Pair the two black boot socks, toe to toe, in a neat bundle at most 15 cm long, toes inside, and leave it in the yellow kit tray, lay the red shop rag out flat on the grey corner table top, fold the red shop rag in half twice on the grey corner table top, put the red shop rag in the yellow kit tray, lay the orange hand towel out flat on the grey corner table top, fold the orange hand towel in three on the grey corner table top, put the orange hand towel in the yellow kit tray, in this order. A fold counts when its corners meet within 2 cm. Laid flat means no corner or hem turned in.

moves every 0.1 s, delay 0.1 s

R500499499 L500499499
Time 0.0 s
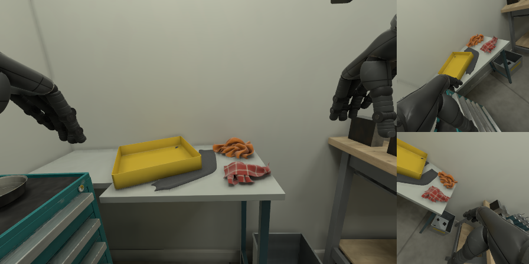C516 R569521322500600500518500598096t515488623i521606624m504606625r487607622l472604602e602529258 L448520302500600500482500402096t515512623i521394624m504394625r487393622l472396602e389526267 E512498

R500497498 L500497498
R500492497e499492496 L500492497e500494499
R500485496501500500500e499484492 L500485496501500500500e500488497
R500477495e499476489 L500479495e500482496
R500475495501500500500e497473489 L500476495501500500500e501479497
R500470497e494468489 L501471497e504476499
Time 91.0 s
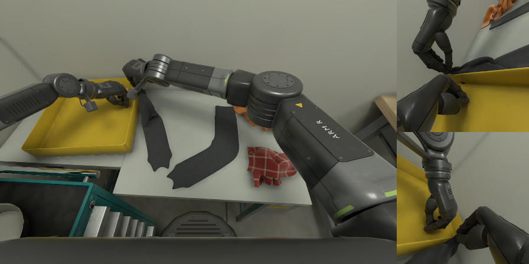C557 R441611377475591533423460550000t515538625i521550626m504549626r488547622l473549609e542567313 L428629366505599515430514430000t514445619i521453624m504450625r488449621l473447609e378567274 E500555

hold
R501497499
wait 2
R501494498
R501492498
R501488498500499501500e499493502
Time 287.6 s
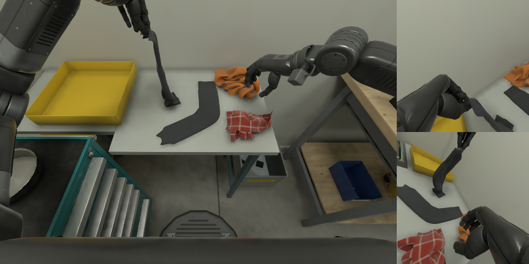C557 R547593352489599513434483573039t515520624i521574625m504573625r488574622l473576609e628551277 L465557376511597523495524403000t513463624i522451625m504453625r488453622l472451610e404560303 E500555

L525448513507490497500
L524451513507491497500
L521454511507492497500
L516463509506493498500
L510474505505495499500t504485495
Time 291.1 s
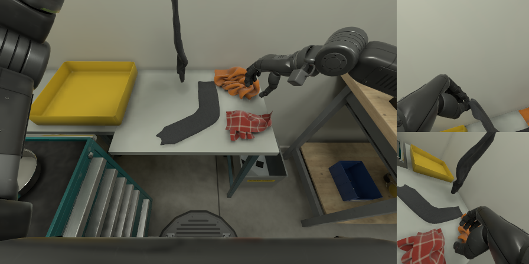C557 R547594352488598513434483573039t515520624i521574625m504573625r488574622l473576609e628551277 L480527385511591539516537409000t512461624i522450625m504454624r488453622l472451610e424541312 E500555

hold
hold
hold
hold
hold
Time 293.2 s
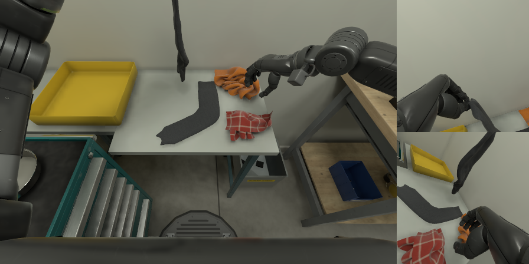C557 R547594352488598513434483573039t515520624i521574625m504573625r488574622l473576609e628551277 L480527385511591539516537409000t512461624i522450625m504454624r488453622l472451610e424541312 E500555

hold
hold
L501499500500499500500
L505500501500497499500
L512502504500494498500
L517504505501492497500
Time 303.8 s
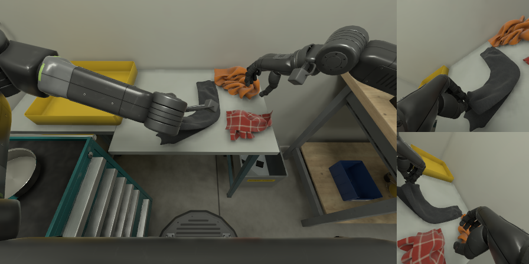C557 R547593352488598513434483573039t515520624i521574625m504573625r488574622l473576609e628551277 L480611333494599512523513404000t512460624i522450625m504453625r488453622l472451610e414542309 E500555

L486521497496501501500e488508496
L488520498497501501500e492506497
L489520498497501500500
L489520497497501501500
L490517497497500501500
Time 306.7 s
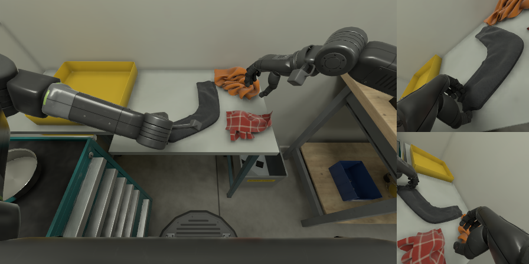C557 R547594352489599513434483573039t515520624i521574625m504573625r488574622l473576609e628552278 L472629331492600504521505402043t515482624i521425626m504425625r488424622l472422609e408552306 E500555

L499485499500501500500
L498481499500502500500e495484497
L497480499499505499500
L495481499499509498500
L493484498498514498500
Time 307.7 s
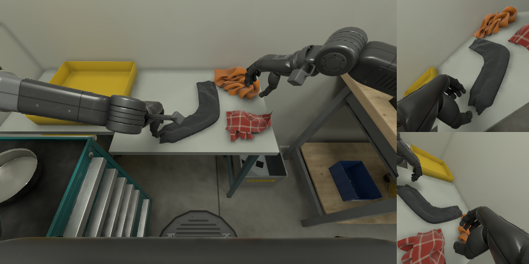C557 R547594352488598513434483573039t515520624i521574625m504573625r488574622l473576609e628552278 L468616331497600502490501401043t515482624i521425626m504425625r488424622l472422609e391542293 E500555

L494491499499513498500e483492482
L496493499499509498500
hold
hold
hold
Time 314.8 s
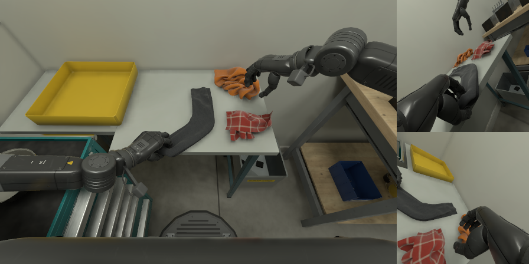C557 R547594352489599513434483573039t515520624i521574625m504573625r488574622l473576609e628552278 L473632317524591533446540426028t515475625i521434626m504432625r488438622l472438609e375570270 E500555

L498495498t500494499i500508499m500505500r500506500l500505500
L498494498t500494500i500507500m500505500r500506500l500505500
L498494497i500505500m500505500r500506500l500505500
L498494498t500496500i500506500m500505500r500506500l500505500
L498494498t500495500i500507499m500505500r500506500l500505500
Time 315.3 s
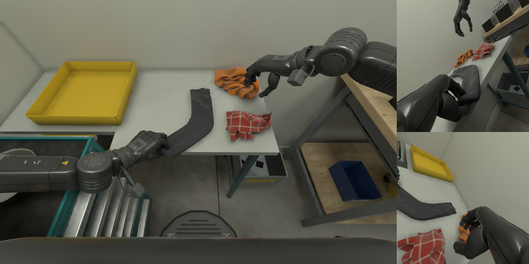C557 R547594352489598513434483573039t515520624i521574625m504573625r488574622l473576609e628552278 L472630316524592533446540426011t515468625i521444626m504439625r487447622l472446609e374568268 E500555

L498495498t500494500i500507499m500505500r500505500l500504500
L498496498t500494500i500507499m500506500
Lt500492499i500507498m500506500
Lt500496499i500504499m500506500
Lm501507499
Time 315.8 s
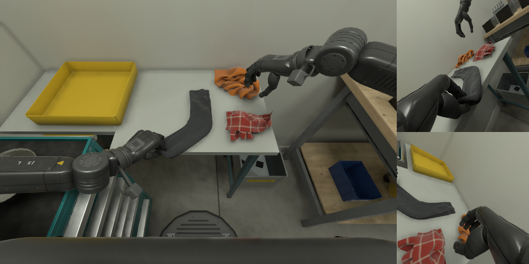C557 R547594352489598513434483573039t515520624i521574625m504573625r488574622l473576609e628552278 L471628315524592533446540426005t515467626i522448626m503447626r487453622l472451609e373567267 E500555

Lt501487497i499506498m501503498
Lt502476493i498512496m501504497
Lt503467487i498518493m500506496
Lt504465484i498520491m500508495
Li499521491m501509495
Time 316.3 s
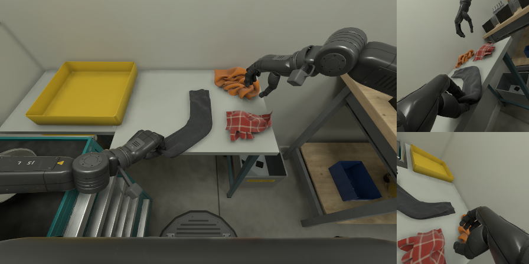C557 R547594352489598513434483573039t515520624i521574625m504573625r488574622l473576609e628552278 L471628315524592533446540426002t514465626i518447626m504448626r487453622l472451609e373567267 E500555

Lt505466485
L501499500
hold
L500499500i496521491
hold
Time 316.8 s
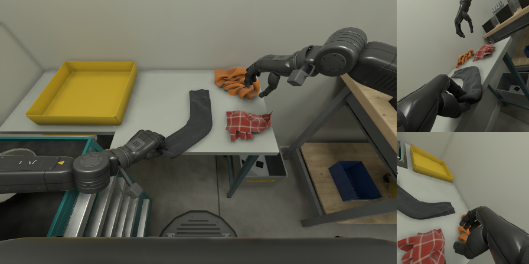C557 R547594352489599513434483573039t515520624i521574625m504573625r488574622l473576609e628552278 L471628315524592533446540426001t516464626i523447627m505448626r487453622l472451609e373567267 E500555

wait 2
L502494503499499501500
L505487508e504491513
L510476516497497502500
L513468522496496503500
L517461528494496504500
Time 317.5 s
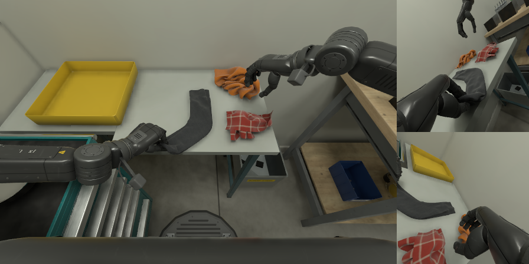C557 R547593352489599513434483573039t515520624i521574625m504573625r488574622l473576609e628551278 L474622320521593531448538424001t516464626i522447627m505448626r487453622l472451609e375564272 E500555

L520459532493496505500
L522459537491495506500e531457543
L524463541490495506500e537454542
L527470545490495506500
L529480548490495506500
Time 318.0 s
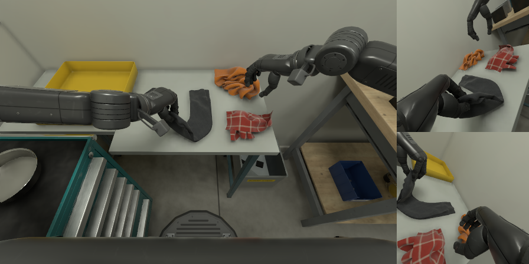C557 R547593352489599513434483573039t515520624i521574625m504573625r488574622l473576609e628551278 L483604336511597519451523416001t516464626i522447626m505448625r487453622l472451609e387547290 E500555

L530491550490495505500
L530502550491495505500
L528513548492496504500e549499528
L526523545493496504500e548507525
L521529539494496503500e545516521
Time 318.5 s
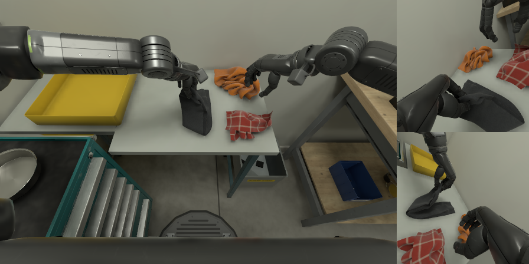C557 R547594352489599513434483573039t515520624i521574625m504573625r488574622l473576609e628552277 L496604359502600504456505410001t516464626i522447626m505448625r487453622l472451609e410539306 E500555

L518534533495496503500e539521516
L513533525496497502500e533521512
L509531518497498501500e525521508
L505528512e517519505
L503523508e512516503
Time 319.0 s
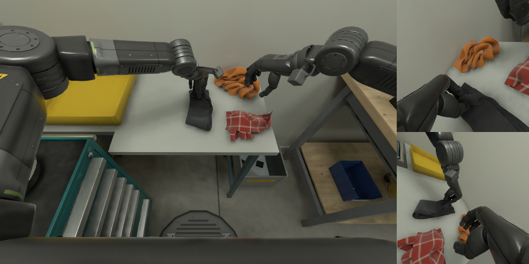C557 R547594352489598513434483573039t515520624i521574625m504573625r488574622l473576609e628551277 L504619373498600496460496408001t515464626i522447626m505449625r487453622l472451609e427547313 E500555

L502517505e509511502
L501511502
L500505501
hold
L499500499
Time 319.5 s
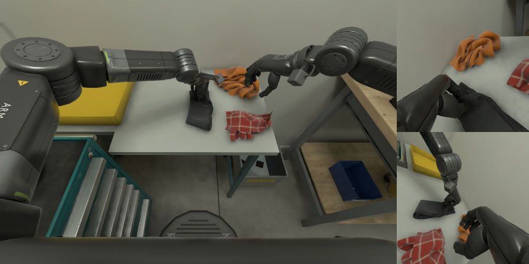C557 R547594352489598513434483573039t515520624i521574625m504573625r488574622l473576609e628551277 L505625375498600496460496408001t515464626i522447626m505449625r487453622l472451609e431552314 E500555

hold
hold
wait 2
L498498498
hold
hold
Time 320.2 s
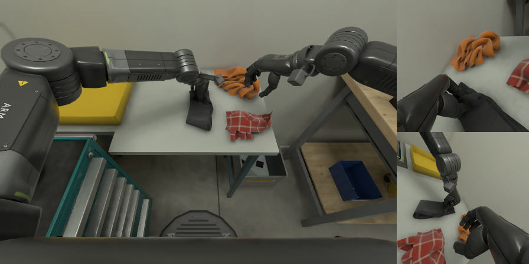C557 R547594352488598513434483573039t515520624i521574625m504573625r488574622l473576609e628551277 L505626375498600496460496408001t515464626i522447626m505449625r487453622l472451609e431552314 E500555

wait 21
Lt503470487i497517493m500506497r500498500l500498500
Lt501486494i499502499m499496499r500493500l499491501
Lt500506498i500489499m499486500r499483500l499480501
Lt500514500i502489499m499481501r500482500l500479500
Lt500517500i501484498m500485500r501488500l501487499
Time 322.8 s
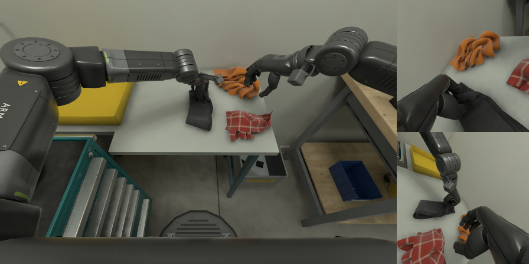C557 R547594352488598513434483573039t515520624i521574625m504573625r488574622l473576609e628551277 L505625375498600496460496408009t515464624i521441626m504440625r487442622l471437610e431552314 E500555

Lt500511500i500489499m500493499r501491500l501494499
L499499499t500503500i500495500m500499500
hold
hold
Li500501500
hold
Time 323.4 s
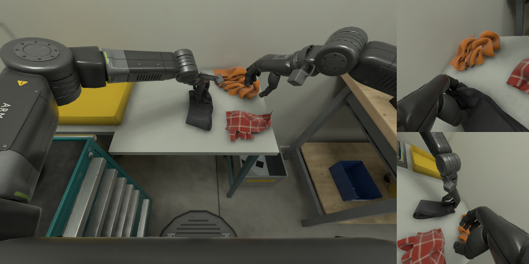C557 R547594352488598513434483573039t515520624i521574625m504573625r488574622l473576609e628551277 L505626375498600496460496408032t515477624i521430625m504430626r488429622l472427609e431552314 E500555

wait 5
L499498502502500499500
L498498506505500498500
L497498512508500496500
L496498517511500495500
L496496521511500495500
L496492522510500496500
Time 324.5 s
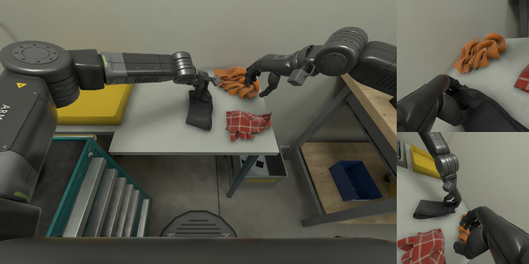C557 R547594352488598513434483573039t515520624i521574625m504573625r488574622l473576609e628551277 L504625379502600505460506408032t515477625i521430625m504430626r488429622l472427609e429554314 E500555

L496485517506499497500
L495477510504499498500e497490500
L493472496500498500500e492480498
L490472483497497501500
L487474472495495502500
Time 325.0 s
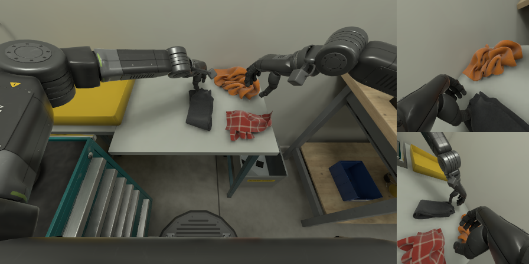C557 R547594352488599513434483573039t515520624i521574625m504573625r488574622l473576609e628551277 L503618386506599515462516409032t515477625i521430625m504430626r488429622l472427609e427552313 E500555

L485479467494494502500
L487484470495495502500
L491489478496497502500
L495494488
hold
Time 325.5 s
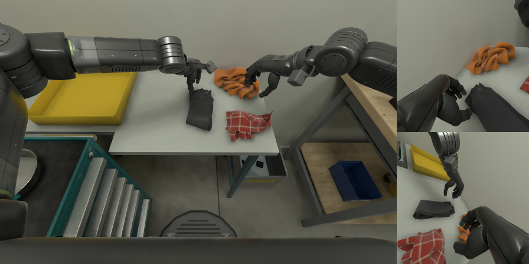C557 R547594352489598513434483573039t515520624i521574625m504573625r488574622l473576609e628552277 L497609374503600508469508405032t515477624i521430625m504430626r488429622l472427609e419544311 E500555

hold
hold
L499499494499499500500t500505500i500495500m500495500r500495500l500495500
L500500488t500510500i500489500m500489500r500489500l501491500
L502503479499498500500t500515500i500485500m500485500r500488500l500485500e498497499
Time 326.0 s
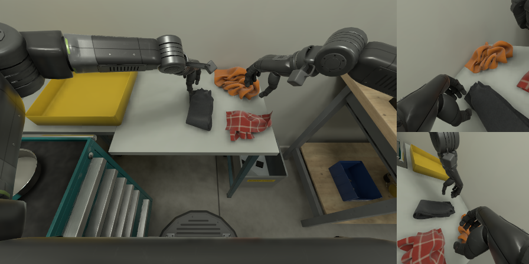C557 R547594352488599513434483573039t515520624i521574625m504573625r488574622l473576609e628552277 L497609371502600506469506405037t515479625i521427625m504427626r488427622l472425609e419544311 E500555

L503505472498497500500t500516500i500484500m500484500r500486500l501486499e498497499
L503506467497496501500r500488499e501497500
L503506464497496501500l500495498e500500500
L504506463497496501500e500499500
L504507464497496501500r500499500
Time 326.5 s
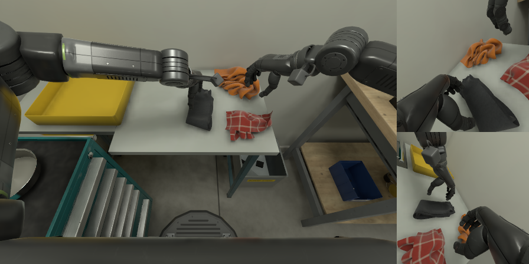C557 R547593352488598513434483573039t515520624i521574625m504573625r488574622l473576609e628551277 L499611358501600503474503403073t515497625i521409626m504409626r488408621l473409608e418542310 E500555

L503509469498496501500
L502513476498497501500l499497499
L501516486
L500517493
L499515497
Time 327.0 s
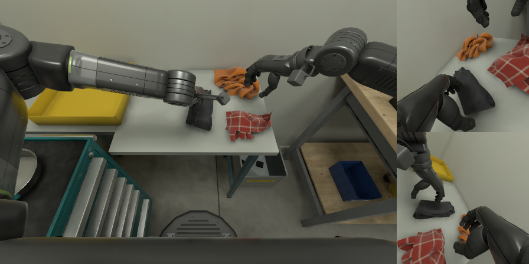C557 R547594352488598513434483573039t515520624i521574625m504573625r488574622l473576609e628552278 L500618346499600500479500402073t515497625i521409626m504409626r488408621l473409608e419545311 E500555

L499510499
L499505499
hold
hold
L499504499
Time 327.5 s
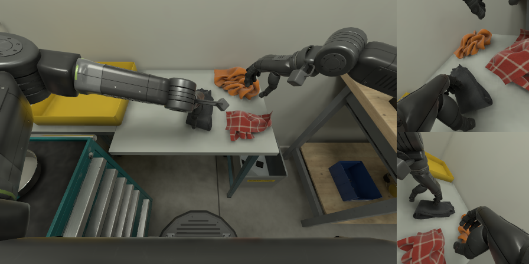C557 R547594352489598513434483573039t515520624i521574625m504573625r488574622l473576609e628552277 L500622346499600500479500402073t515497625i521409626m504409626r488408621l473408608e420548311 E500555

L499510499e502504501
L499515499e502508501
L499516499e502510501
L499513497e502508501
L497508493
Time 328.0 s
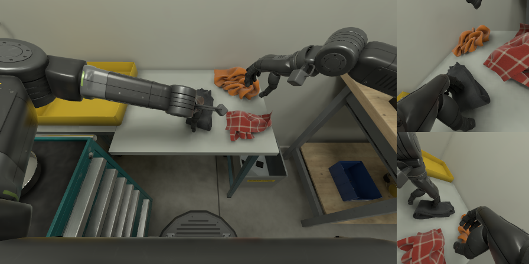C557 R547594352488598513434483573039t515520624i521574625m504573625r488574622l473576609e628551277 L500627346499600500479500402073t515497625i521409626m504409626r488408621l473408608e421551312 E500555

L492503482
L487501471m501500499
L484501462
L482500458e484500494
L482500457500500500500m500501500
